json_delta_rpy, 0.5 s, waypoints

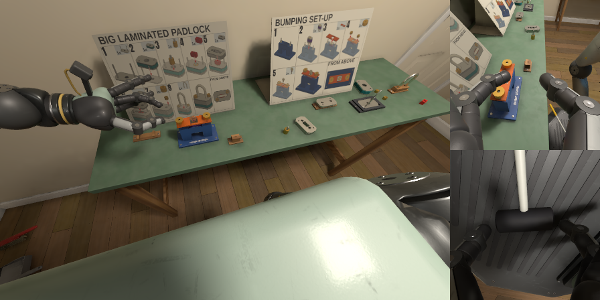R 72 3 290, -1 0 -100, -91 -42 0, 86, tips 0 -53 145, 23 103 129, 0 51 147, -23 102 129. L 428 68 1053, 4 -94 -34, -100 -3 -3, 36, tips 0 28 145, 23 -103 129, 0 -26 146, -23 -98 133. Base. Head -16 58. Camera 118 -18 1320, 50 -15 -85, -28 -96 0

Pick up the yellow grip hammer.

{"right": {"position": {"x": 1.3, "y": -2.0, "z": -13.4}, "rotation": {"roll": -0.1, "pitch": 0.1, "yaw": -0.5}, "thumb": {"thumb_x": 0.0, "thumb_y": 0.4, "thumb_z": 0.0}, "index": {"index_x": 0.0, "index_y": -0.3, "index_z": 0.3}, "middle": {"middle_x": 0.0, "middle_y": 0.5, "middle_z": 0.0}, "ring": {"ring_x": 0.0, "ring_y": 0.0, "ring_z": 0.2}}, "left": {"position": {"x": -0.1, "y": 0.1, "z": 0.0}, "rotation": {"roll": 0.1, "pitch": 0.0, "yaw": 0.0}, "thumb": {"thumb_x": 0.0, "thumb_y": -0.4, "thumb_z": -0.1}, "index": {"index_x": 0.0, "index_y": 0.1, "index_z": 0.1}, "middle": {"middle_x": 0.0, "middle_y": -0.1, "middle_z": -0.1}, "ring": {"ring_x": 0.0, "ring_y": -4.6, "ring_z": -4.7}}, "base": {"forward": 0.1, "left": 0.0, "turn_left": 0.0}, "head": {"pan": 0.1, "tilt": -0.1}}
